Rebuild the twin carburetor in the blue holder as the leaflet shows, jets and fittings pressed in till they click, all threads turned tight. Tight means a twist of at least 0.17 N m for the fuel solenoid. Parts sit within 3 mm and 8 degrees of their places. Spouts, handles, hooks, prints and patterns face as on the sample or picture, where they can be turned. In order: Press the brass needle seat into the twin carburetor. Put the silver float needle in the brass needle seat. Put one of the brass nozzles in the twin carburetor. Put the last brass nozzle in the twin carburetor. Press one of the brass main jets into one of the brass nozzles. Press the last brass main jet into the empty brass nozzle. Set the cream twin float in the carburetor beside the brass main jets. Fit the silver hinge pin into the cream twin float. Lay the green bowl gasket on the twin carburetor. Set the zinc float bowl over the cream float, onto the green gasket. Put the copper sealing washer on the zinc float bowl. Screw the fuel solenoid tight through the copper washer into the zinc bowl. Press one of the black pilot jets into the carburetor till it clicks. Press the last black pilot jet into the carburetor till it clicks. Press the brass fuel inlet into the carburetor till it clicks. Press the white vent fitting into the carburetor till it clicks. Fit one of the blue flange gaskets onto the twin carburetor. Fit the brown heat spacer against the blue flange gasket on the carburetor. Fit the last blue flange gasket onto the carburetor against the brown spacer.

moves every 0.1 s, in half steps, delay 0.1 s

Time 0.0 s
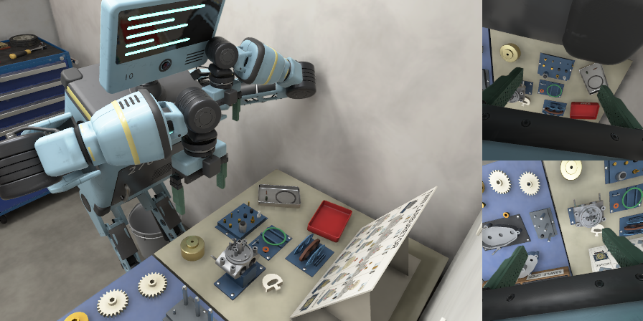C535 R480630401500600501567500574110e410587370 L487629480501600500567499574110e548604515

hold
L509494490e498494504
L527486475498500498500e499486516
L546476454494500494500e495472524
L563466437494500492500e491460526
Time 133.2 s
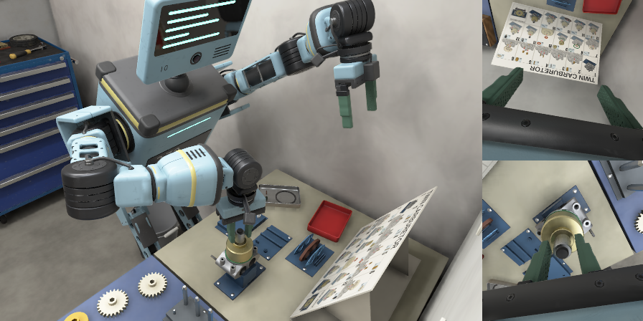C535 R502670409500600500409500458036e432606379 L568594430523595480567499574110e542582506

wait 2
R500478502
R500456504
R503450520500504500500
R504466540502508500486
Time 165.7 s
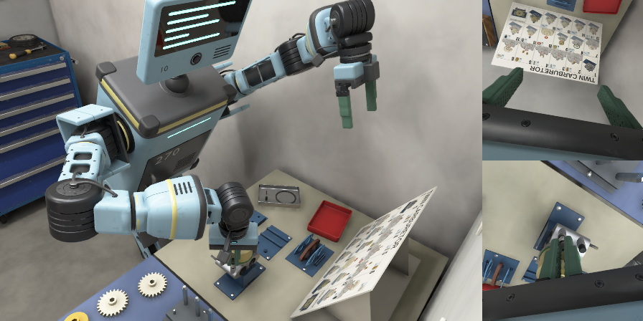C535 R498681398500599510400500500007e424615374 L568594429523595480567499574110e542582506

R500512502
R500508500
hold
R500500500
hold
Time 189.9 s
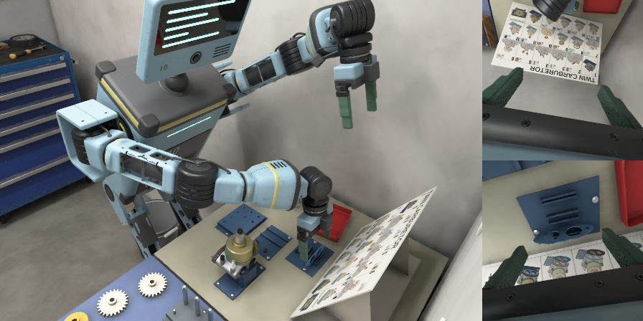C535 R558695425514598489567499574110e476629414 L568594429523595480567499574110e542582506

R500518500
R500538500
R500546500
R502538502
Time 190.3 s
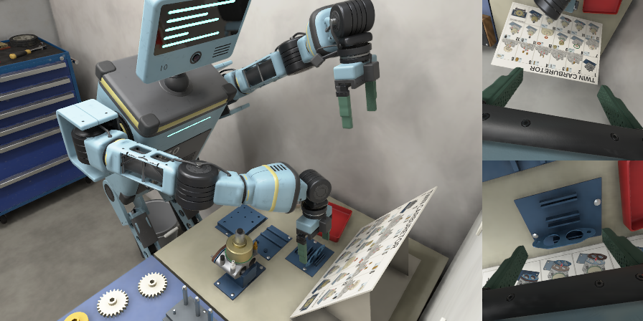C535 R558699425514598489568499574110e476631414 L568594429523595480567499574110e542582506

R500524502
hold
hold
R500500500500500500490
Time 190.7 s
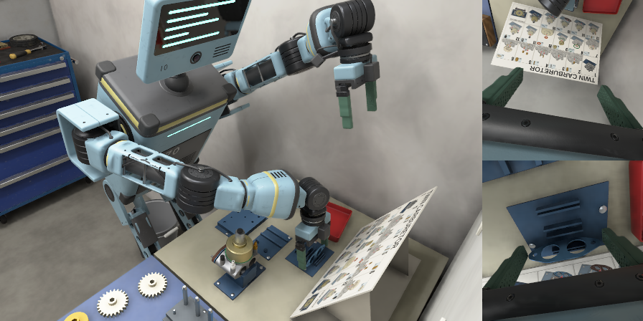C535 R558705425514598489568499574110e476634415 L568594429523595480567499574110e542582506

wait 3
R500500500500500500496
hold
hold
R500478500
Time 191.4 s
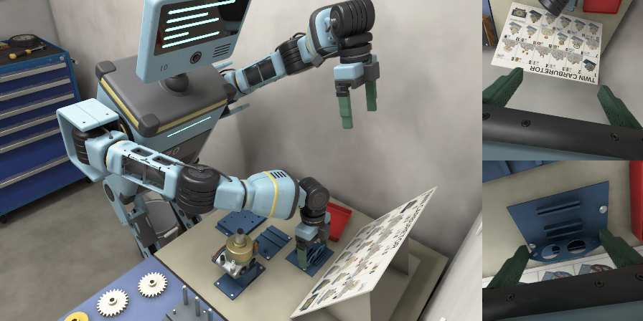C535 R558705425514598489568499574103e476634415 L568594429523595480567499574110e542582506

R496456502
R475450515
R450458533
R428464544e465454450
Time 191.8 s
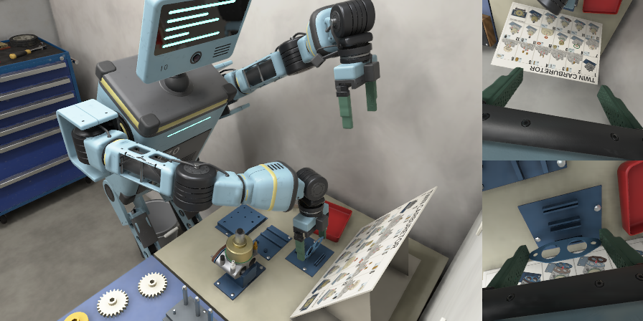C535 R553696429515598488567499574103e473628409 L568594429523595480567499574110e542582506

R412470547
R400472543
R396472533
R395468519
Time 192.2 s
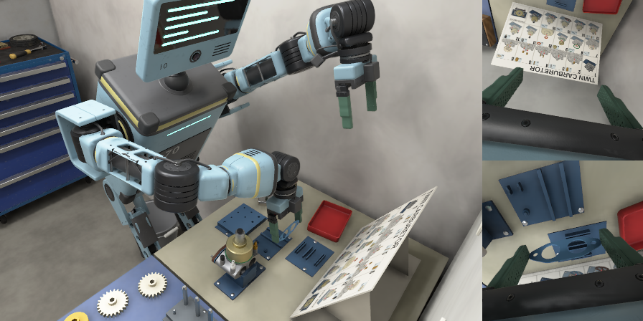C535 R535689437515598488567499574103e467621401 L568594429523595480567499574110e543581506

R392468507
R392476496
R393486483
R394500469e425488448
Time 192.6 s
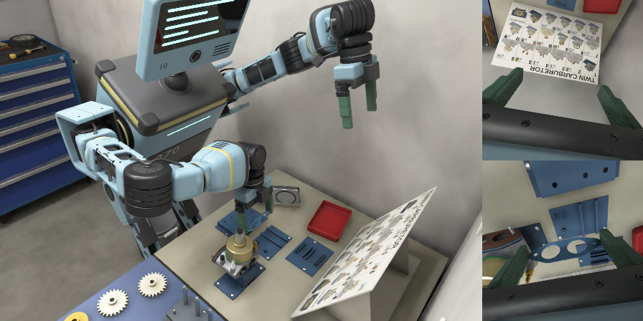C535 R512683438515598488567499574103e455614390 L568594429523595480567499574110e543581506

R398514459e417496450
R405528451e413510452
R417536450e418522458
R442540465e443524473
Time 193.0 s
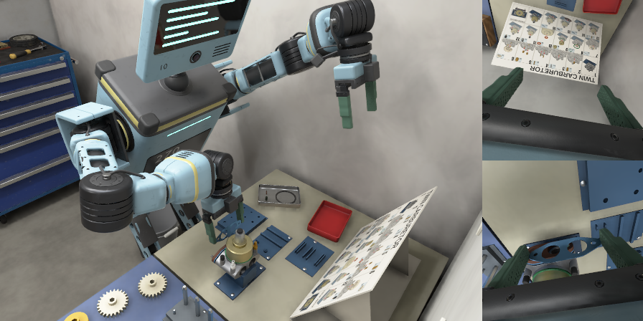C535 R492687429515598488567499574103e437614379 L568594429523595480567499574110e543581506

R469538480e469518486
R490522493e490510495
hold
hold
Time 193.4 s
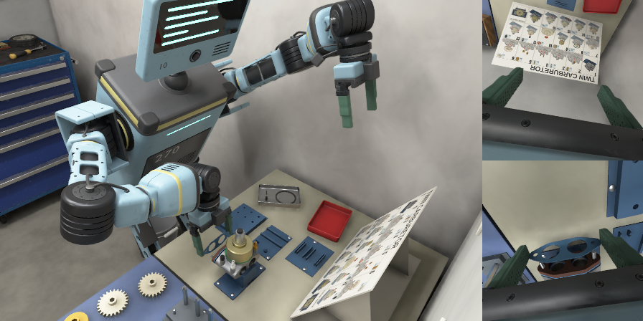C535 R485693425514598489567499574103e429618375 L568595429523595480567499574110e543581506

hold
hold
R504500498
R508502494
